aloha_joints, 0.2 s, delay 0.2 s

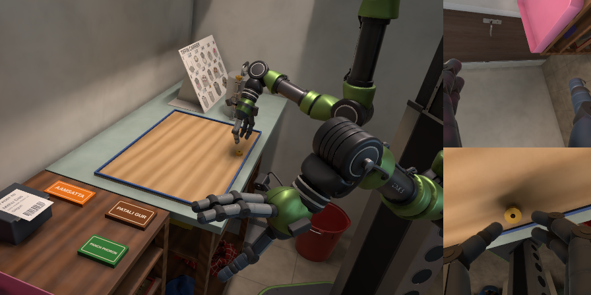R joints 52 -12 111 40 -102 90, 317 -408 78, 0 -1 -100, -69 -72 1, 35, tips 0 -27 145, 12 25 147, -12 25 146. L joints 11 -6 129 0 -92 0, 565 317 294, 92 19 -34, -33 -6 -94, 126, tips 0 75 145, 12 -74 147, -12 -74 147. Torso joints 718. Base. Camera 672 670 663, -22 -84 -49, -97 19 12
[0.196, -0.106, 2.245, -0.002, -1.609, 0.000, 1.00, 0.000, 0.075, 0.145, 0.012, -0.074, 0.147, -0.012, -0.074, 0.147, 0.901, -0.211, 1.939, 0.701, -1.779, 1.563, 0.27, 0.000, -0.027, 0.145, 0.012, 0.025, 0.147, -0.012, 0.025, 0.146, 0.718, 0.000, 0.000, 0.000]

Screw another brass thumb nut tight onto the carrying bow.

[0.196, -0.106, 2.244, -0.002, -1.608, 0.000, 1.00, 0.000, 0.075, 0.145, 0.012, -0.074, 0.147, -0.012, -0.074, 0.147, 0.875, -0.216, 1.925, 0.704, -1.787, 1.526, 0.27, 0.000, -0.027, 0.145, 0.012, 0.026, 0.147, -0.012, 0.025, 0.146, 0.718, 0.000, 0.000, 0.000]
